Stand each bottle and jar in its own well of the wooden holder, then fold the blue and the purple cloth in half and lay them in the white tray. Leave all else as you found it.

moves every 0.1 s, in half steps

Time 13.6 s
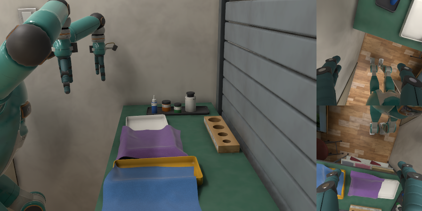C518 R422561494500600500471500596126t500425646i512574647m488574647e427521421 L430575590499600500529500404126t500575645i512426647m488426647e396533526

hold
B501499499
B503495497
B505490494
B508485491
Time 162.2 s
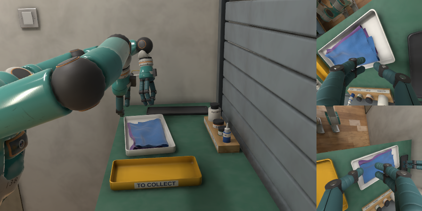C518 R468580483493588548505453588026t500478645i512521647m488521647e465534380 L487597551507594466537529588018t500518645i512483647m488483646e409554576

L526532504484472519500
L522534503484474519500e534516485
L518536502484474519500
L514534503486474517500
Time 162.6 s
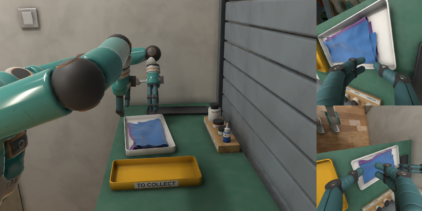C518 R468580483493588548505453588026t500478645i512521647m488521647e465534380 L492604552501589455513544589018t500518645i512483647m488483646e416559572

L510532502489478514500
L506524501492484510500
L504518501492490507500
L502508502497494503500
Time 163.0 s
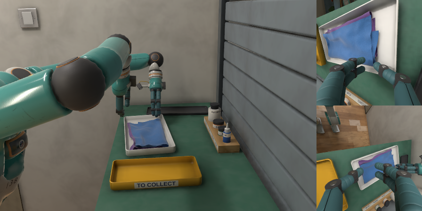C518 R468580483493588548505453588026t500478645i512521647m488521647e465534380 L493609552500586450500550586018t500518645i512483647m488483646e419562571

L502502500
hold
L500500500
L500502500
L500508500
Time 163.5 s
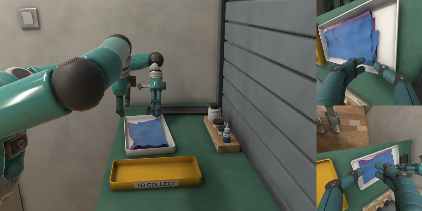C518 R468580483493588548505452588026t500478645i512521647m488521647e465534380 L493609552500587450500550587018t500518645i512483647m488483646e419563571

L500516498
L501520496
L502520492
L501514488
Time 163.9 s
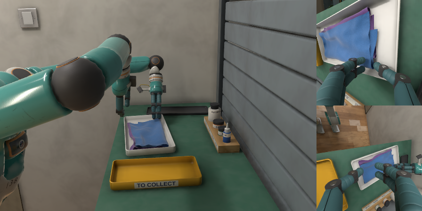C518 R468580483493588548505453588026t500478645i512521647m488521647e465534380 L493613551500587450500550587018t500518645i512483647m488483646e419564571

L501506486
L503500484
L503500484
L503498484
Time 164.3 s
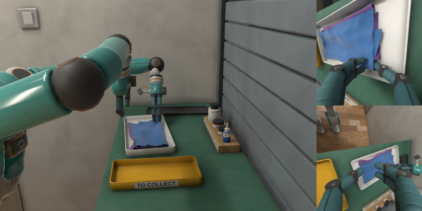C518 R468580483493588548505453588026t500478645i512521647m488521647e465534380 L494614548500587450500550587018t500518645i512483647m488483646e419565571

L501496486
L500494490
L501494494
L500496498
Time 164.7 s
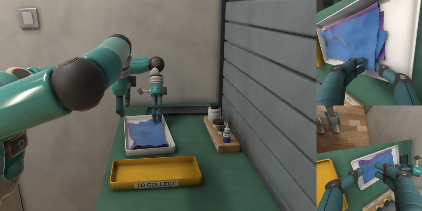C518 R468580483493588548505453588026t500478645i512521647m488521647e465534380 L494613545500587450500550587018t500518645i512483647m488483646e419565571

hold
Lt500496500i500505500m500504500
L500500500t500495500
Lt500495500i500506500m500504500
Lt500495500i500506500m500505500
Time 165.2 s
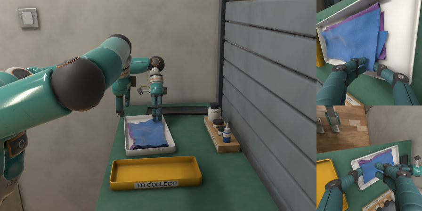C518 R468580483493588548505453588026t500478645i512521647m488521647e465534380 L494612545500587450500550587010t500514645i512487647m488487646e419564571

Lt500495500i500506500
Lt500495500i500506500m500505500
Lt500495500i500506500m500505500
Lt500495500i500506500m500505500
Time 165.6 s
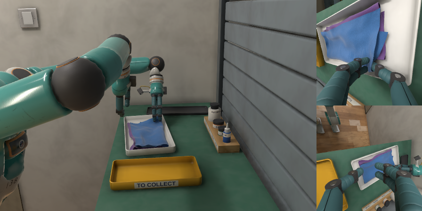C518 R468580483493588548505453588026t500478645i512521647m488521647e465534380 L494612545500587450500550587000t500509646i512493648m488491647e419564571

Lt500495500i500506499m500505500
Li500506499m500506500
Lt500498499m500507499
Lt500495498i500505498m500504498
Lt500491497i500508497m500506497
Lt500487495i500510496m500508496
Lt500486494i500511495m500510496
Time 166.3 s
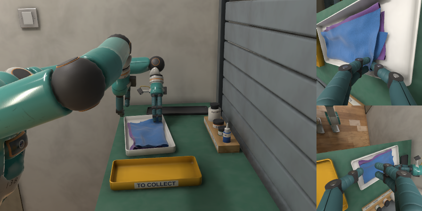C518 R468580483493588548505453588026t500478645i512521647m488521647e465534380 L494612545500587450500550587000t500509647i512494649m488493648e419564571

hold
hold
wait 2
L500498500t500490495i500509495m500506497
L500494500t500497497i500502497m500499498
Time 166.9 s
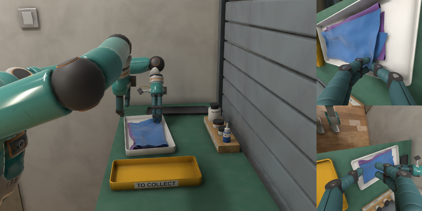C518 R468580483493588548505453588026t500478645i512521647m488521647e465534380 L494612545500587450500550587000t500508647i512494648m488495647e419564571

L500492500t500506498i500494498m500492499
L500492500t500509499i500491499m500490500
Lt500510500i500490499m500490500
Lt500505501i500494500m500495501
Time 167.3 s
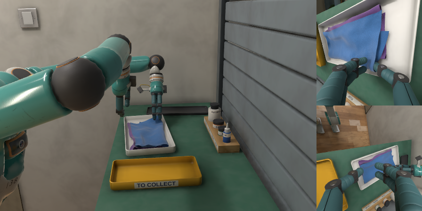C518 R468580483493588548505453588026t500478645i512521647m488521647e465534380 L494611545500587450500550587013t500516645i512486646m488486646e419564571

L494500499m500498500
L488500499
L482500498
L479500495
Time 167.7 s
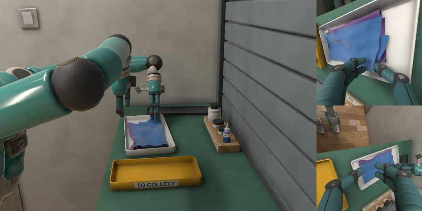C518 R468580483493588548505452588026t500478645i512521647m488521647e465534380 L491611545500587450500550587014t500516646i512485646m488485646e417563572

L479500495
L479500495
L482500496
L487502495
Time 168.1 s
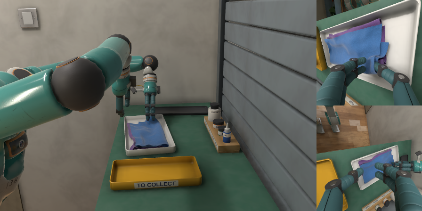C518 R468580483493588548505452588026t500478645i512521647m488521647e465534380 L487611544500587450500550587014t500516646i512485646m488485646e412562575

hold
L498500500
hold
Lt500494499i500504500m500505500
hold
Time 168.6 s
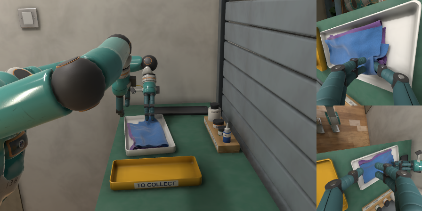C518 R468580483493588548505453588026t500478645i512521647m488521647e465534380 L486611544500587450500550587010t500514646i512486646m488487647e411562575

Lt500494500i500505500
Lt500496500i500505500m500505500
Lt500496500i500505500m500505500
Lt500495500i500505500m500505500
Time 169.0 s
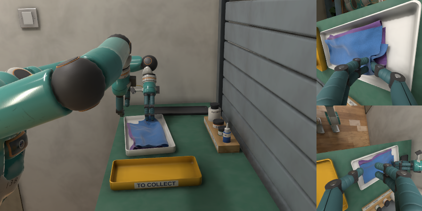C518 R468580483493588548505453588026t500478645i512521647m488521647e465534380 L486611544500587450500550587000t500508645i512492647m488492647e411562575

Lt500495500i500505500m500505500
Lt500495500i500505500m500505500
Lt500494499i500506499m500507499
Lt500498499i500505499m500505499
Lt500493497i500505498m500506498
Lt500490495i500508496m500508496
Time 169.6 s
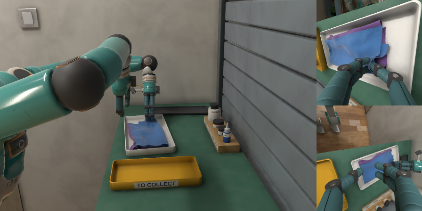C518 R468580483493588548505453588026t500478645i512521647m488521647e465534380 L486611544500587450500550587000t500508647i512494648m488494648e411562575

Lt500487494i500509496m500510495
hold
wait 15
L502500500
L507500504
